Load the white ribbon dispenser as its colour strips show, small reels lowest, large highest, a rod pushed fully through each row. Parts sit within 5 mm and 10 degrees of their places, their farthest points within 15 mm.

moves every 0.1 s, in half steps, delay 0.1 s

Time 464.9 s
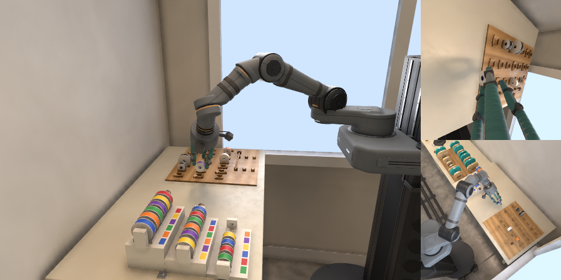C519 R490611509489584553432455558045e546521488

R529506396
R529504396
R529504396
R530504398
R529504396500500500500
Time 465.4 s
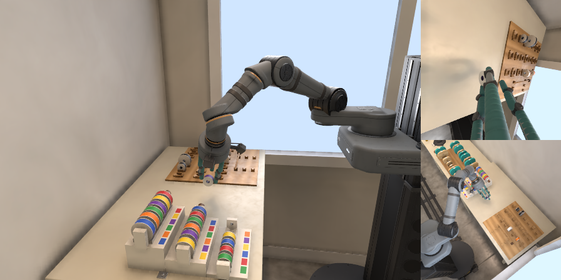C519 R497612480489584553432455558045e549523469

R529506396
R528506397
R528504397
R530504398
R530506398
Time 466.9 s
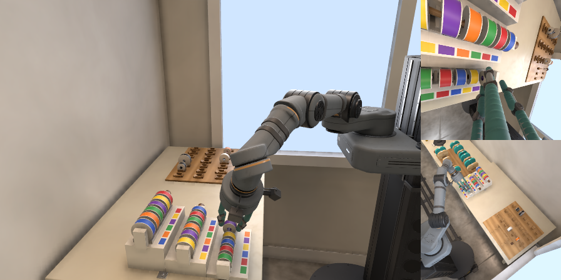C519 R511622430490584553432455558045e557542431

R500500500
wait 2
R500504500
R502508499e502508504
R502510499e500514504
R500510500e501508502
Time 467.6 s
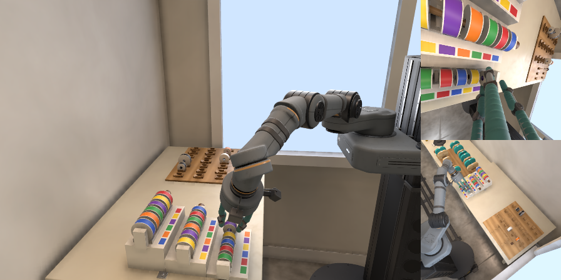C519 R511623429489584553432455558045e557543431

R498512501e500504500
R502512499e501508502
R500512500501500502500
R498512501
hold
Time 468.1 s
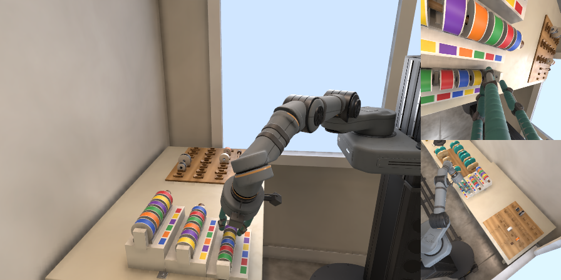C519 R511626430489584553432455558045e557546431

hold
R502500499
hold
hold
R500500500500500500510
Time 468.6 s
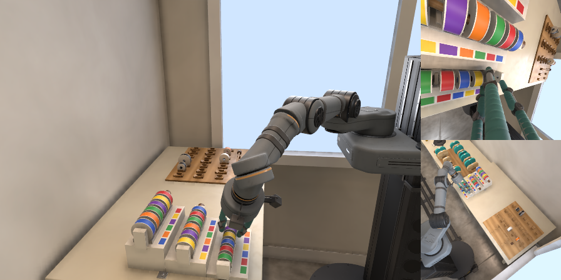C519 R511627429489584553432455558045e557546431

hold
hold
hold
R499496498
R502480490
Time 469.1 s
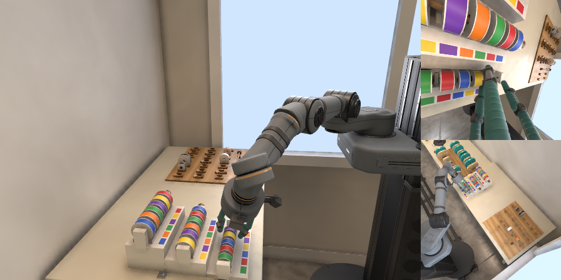C519 R511627429489584553432455558055e557546431

R504462485
R504456500
R501458528499500498500
R501468567497500497500
R502480595495500498500
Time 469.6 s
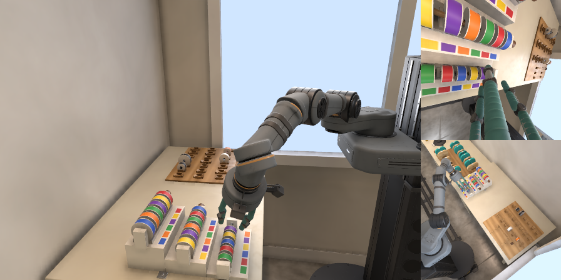C519 R512617432489585552431455558055e558535437

R503490610493500499500
R505494607492500497500
R505496607491500495500
R505498607489500496500
R505500607489500496500
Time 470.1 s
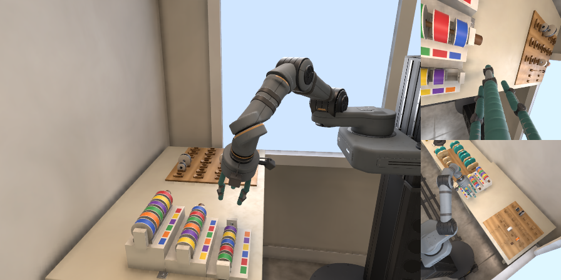C519 R513615461490588546430461560055e558519464

R505498607489500496500e504470596
R504498605489500496500e509472598
R503500608489500496500
R503500608488500497500
R502498606488500497500
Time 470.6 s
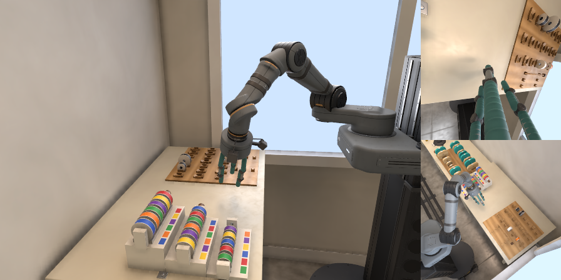C519 R514615490492593536429469563055e561510491

R504498605489498496500
R504500605489498494500
R502500606487500495500
R502500606488500497500
R504500605488500497500
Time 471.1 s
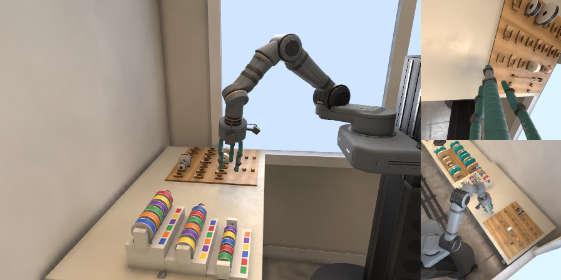C519 R515614519495597525427479565055e564506514

R504500605488498497500
R502500606488498498500
R502500606488500498500
R502498606489500496500
R502500606489498496500
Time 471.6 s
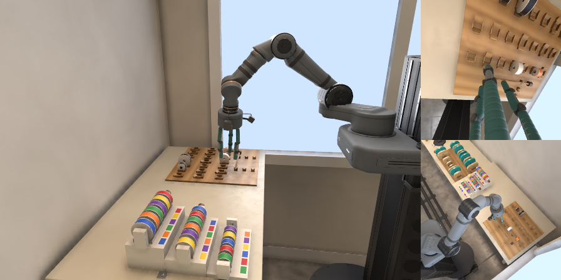C519 R517614548497599513426489567055e566506536

R504502605490498498500e508524575
R504500605491498499500
R505500607491498499500
R501502604493498499500
R501506598495500498500
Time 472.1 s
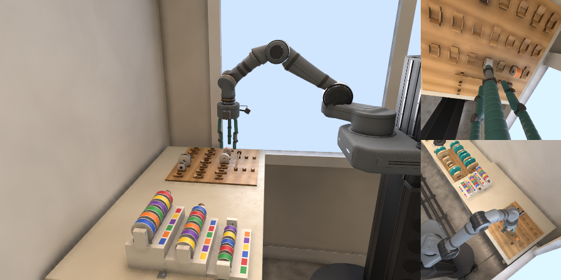C519 R518614577499600504425497566055e566514556

R501508589495500498500
R502510575496500500500
R501510558
R500508541
R499506524
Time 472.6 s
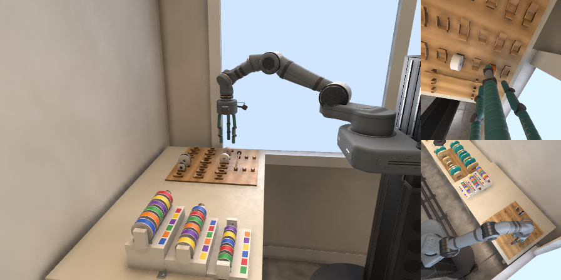C519 R519617598500600499425501566055e565525567

R498502512
R498500505
R499500503
hold
hold
hold
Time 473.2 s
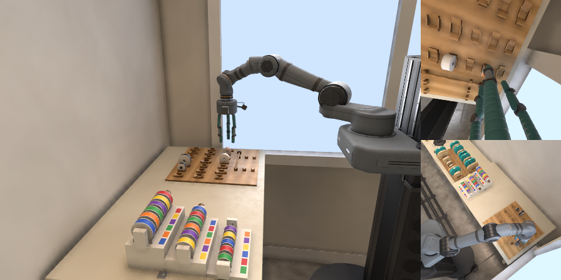C519 R519617600500600500425500566055e565526568

R500526500
R501548502498498501500
R501552502
R501542502500500500500
R501530497
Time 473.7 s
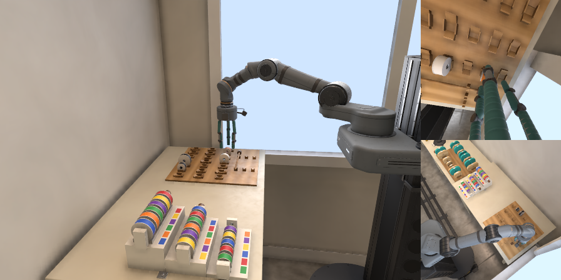C519 R519626601500600499424501566055e564530569

R499518498
R500510500
hold
hold
R500498500500500500486
R500500500
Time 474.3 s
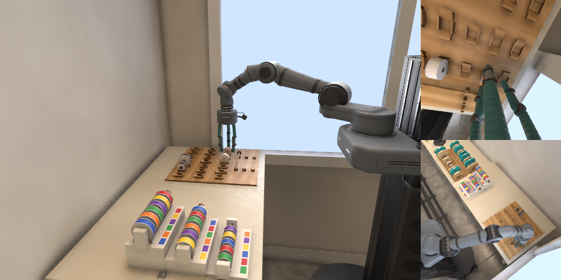C519 R519630600500600499425500566055e563533569

hold
hold
hold
hold
R500500500500500500494
hold
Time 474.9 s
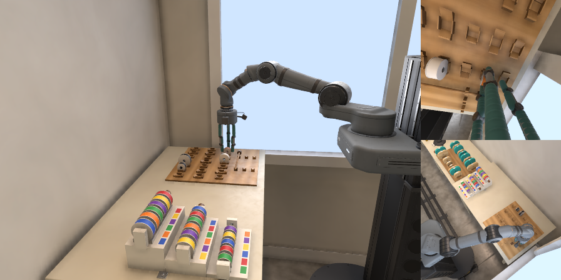C519 R519630600500600499425501566045e563533569

hold
hold
hold
R500478500
R499456498
R501446487
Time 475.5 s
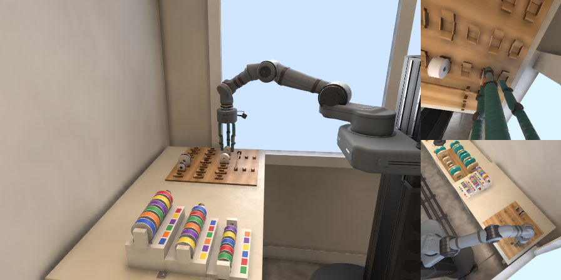C519 R519625600500600500425500566045e564530569

R500450470500500500500
R498462435
R498474405500500500500e509448450
R497484390e510456443
R498492388499500503500e508458442
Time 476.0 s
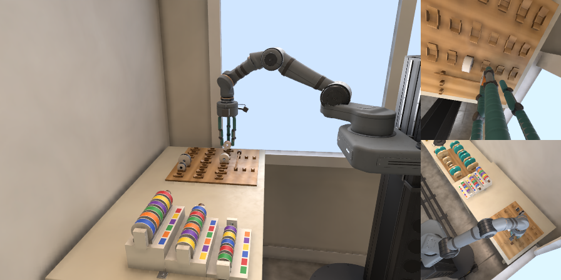C519 R518616581499600501425499566045e566516558

R498496388e505462441
R498496388499500503500
R498494390
R498494390499500503500
R496496389
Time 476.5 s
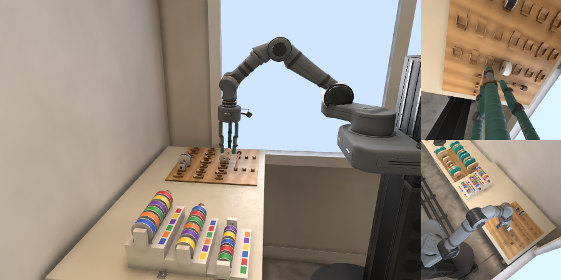C519 R517615551496600501425496566045e567507541

R496496389501500502500
R498496388501500502500
R498496388499498503500
R498496390499498503500
R497496390500500504500
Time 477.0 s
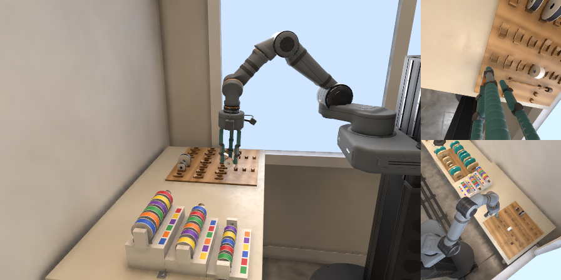C519 R516614520493600501425494565045e566503523

R496496389e503502440
R496496389499500503500e498506440
R497496390499500503500
R496496389500500504500
R496496389
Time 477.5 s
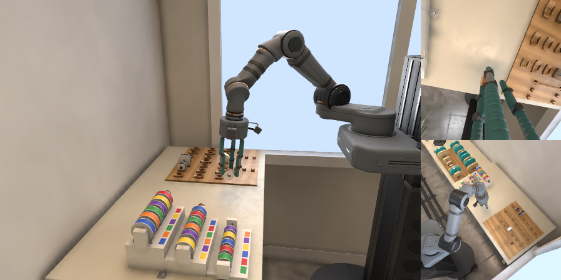C519 R514612490490600502425492566045e565504505

R498496388500500504500
R497496390
R496496389500498504500
R496498389
R497502390
